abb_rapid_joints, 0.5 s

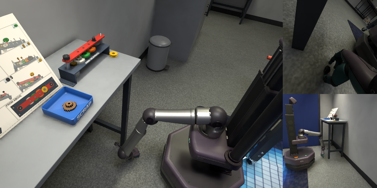R joints -6 104 17 54 -55 63 170, 482 27 22, 0 0 -100, -49 -87 0, 25, tips 15 19 125, 16 74 125, 6 44 75, -10 40 66, -21 39 60. Torso joints 212. Base. Camera 369 742 1357, 11 -73 -68, -96 -25 10
MoveAbsJ [-6.2,103.8,17.3,54.2,-54.9,62.5,169.6], vmax, fine, tool0;
g_MoveTo 24.5;
Set_thumb [15.1,19.2,124.7];
Set_index [15.5,73.9,124.9];
Set_middle [6.3,43.6,74.5];
Set_ring [-9.5,40.4,66.3];
Set_little [-21.2,39.2,60.1];
Set_torso [212.0];
Set_base [0.0,0.0,0.0];

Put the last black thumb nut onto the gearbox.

MoveAbsJ [-6.3,104.8,17.3,53.0,-55.0,62.5,169.4], vmax, fine, tool0;
g_MoveTo 16.3;
Set_thumb [15.0,26.2,124.7];
Set_index [15.5,70.9,125.9];
Set_middle [6.2,43.2,74.5];
Set_ring [-9.5,40.4,66.4];
Set_little [-20.7,39.4,59.8];
